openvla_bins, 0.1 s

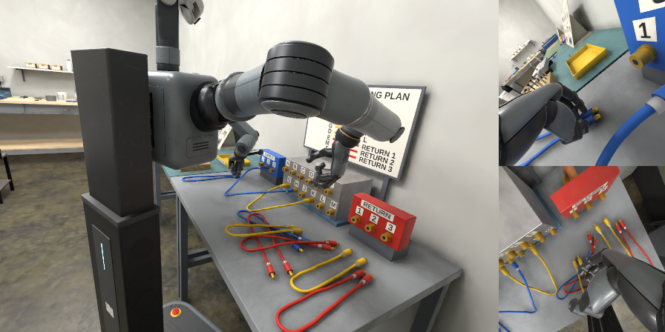R 199 13 751, -66 24 71, 28 96 -6, 48, tips 17 14 123, 26 79 124, 6 79 125, -13 40 67. L -66 43 1288, -10 93 36, 43 36 -83, 12, tips 18 -39 120, 26 -70 124, 6 -63 122, -13 -41 60. Base. Camera 1279, 8 -95 -30

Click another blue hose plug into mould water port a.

128 128 128 128 128 128 128 128 128 128 128 128 128 128 128 128 128 128 128 128 128 128 128 128 128 58 127 137 130 128 127 129 128 126 130 128 129 134 128 128 128
